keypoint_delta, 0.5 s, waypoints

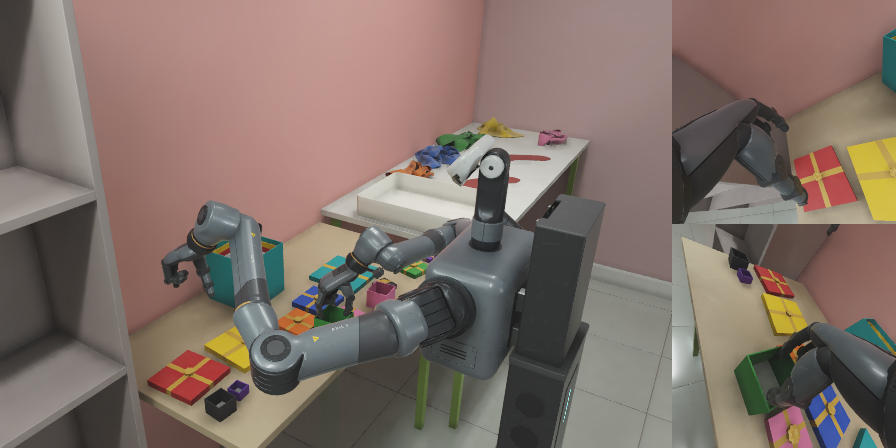R -1 871 1337, -1 100 -1, -99 -1 -13, 32, tips 17 13 124, 27 80 125, 6 44 75, -13 40 67. L -340 705 1186, 0 100 0, 94 0 -34, 62, tips 14 14 121, 27 -85 126, 6 -44 75, -13 -40 67. Base. Camera 1698, 0 42 91, 100 -1 0

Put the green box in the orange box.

R501500499520500504477499500t498487499i502519498m500500500r500500500 L500500500504500499496500502t500500500i500500500m500500499r500500501 B500500500
